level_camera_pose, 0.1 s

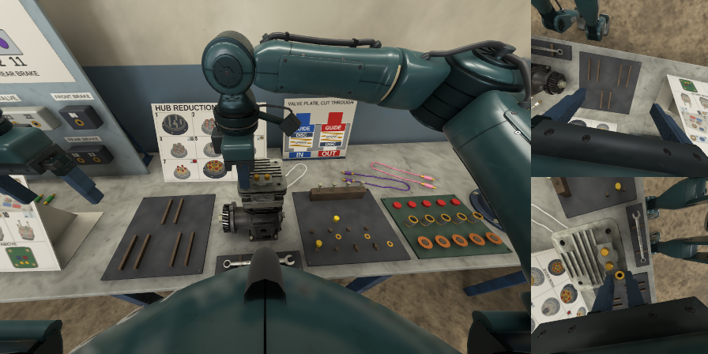R -44 270 260, 0 100 0, 6 0 -100, 20. L -357 243 190, 0 100 0, -100 0 0, 110. Base. Head 0 46. Camera 1322, 0 72 70, 100 0 0
R489567315500600500506500400020 L411561298500600500400500500110 B500500500 E500500

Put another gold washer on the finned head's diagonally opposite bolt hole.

R495561315500600500505500400023 L411561297 E499499
